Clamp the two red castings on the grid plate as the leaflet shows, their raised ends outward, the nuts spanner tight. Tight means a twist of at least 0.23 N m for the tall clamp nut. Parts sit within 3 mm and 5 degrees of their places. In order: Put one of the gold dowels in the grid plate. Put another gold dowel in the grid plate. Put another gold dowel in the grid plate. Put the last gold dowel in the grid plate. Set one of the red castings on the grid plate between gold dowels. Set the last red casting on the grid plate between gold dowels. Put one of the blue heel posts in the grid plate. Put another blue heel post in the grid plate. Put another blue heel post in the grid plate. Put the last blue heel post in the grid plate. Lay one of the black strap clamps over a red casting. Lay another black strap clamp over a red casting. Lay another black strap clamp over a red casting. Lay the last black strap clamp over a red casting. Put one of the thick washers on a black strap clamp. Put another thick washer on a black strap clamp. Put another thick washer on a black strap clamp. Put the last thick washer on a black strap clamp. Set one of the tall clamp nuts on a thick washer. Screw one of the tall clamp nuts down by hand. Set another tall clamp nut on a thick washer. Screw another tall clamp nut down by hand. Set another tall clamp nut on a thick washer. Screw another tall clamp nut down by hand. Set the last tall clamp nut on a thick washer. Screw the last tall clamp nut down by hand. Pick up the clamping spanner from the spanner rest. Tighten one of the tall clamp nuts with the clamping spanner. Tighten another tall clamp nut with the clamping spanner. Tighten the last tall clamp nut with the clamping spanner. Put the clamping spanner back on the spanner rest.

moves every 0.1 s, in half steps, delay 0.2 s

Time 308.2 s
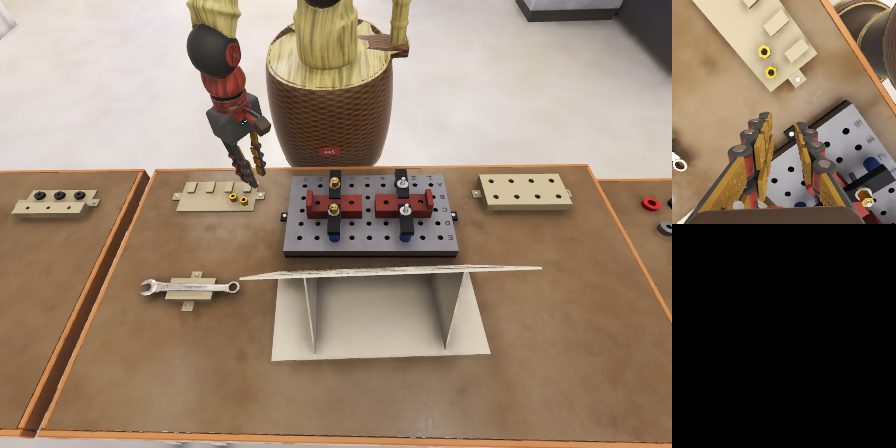C554 R447645392501600499562500579024e473487445

R463574517501490502500
R482566508499490503500
R494552506
R500536504
R502518503
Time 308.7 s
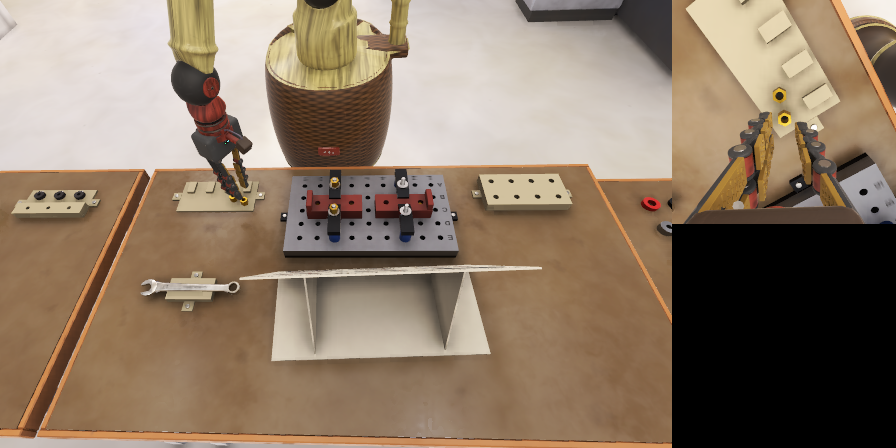C554 R435661396501600500554499584024e460496436

hold
R501498502
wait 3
R503498501
R505498501
hold
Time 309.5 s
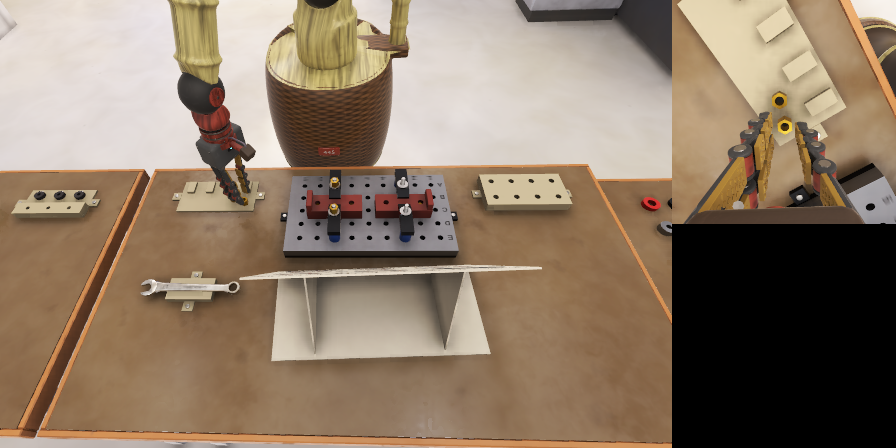C554 R435665396500600500553500585024e458500433

hold
hold
R501510502
R502524503500498500500
R502528503
R500518500
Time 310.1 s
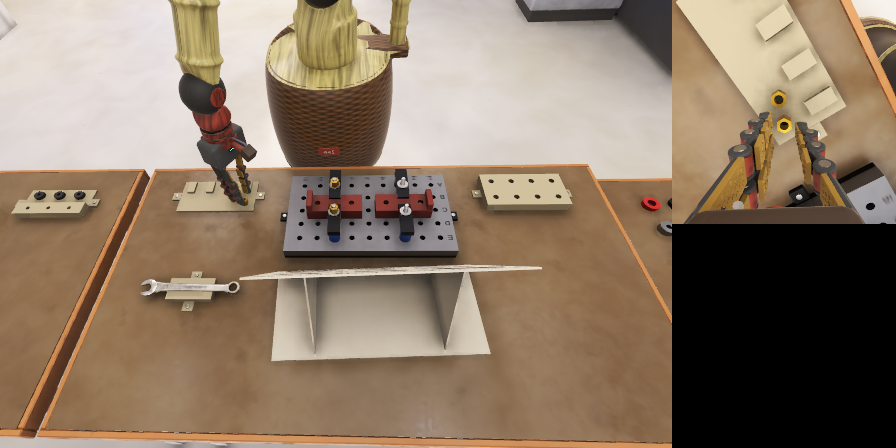C554 R435666396500600500553500585024e458500433

R501508502500500500500
hold
hold
hold
R501498502500500500486
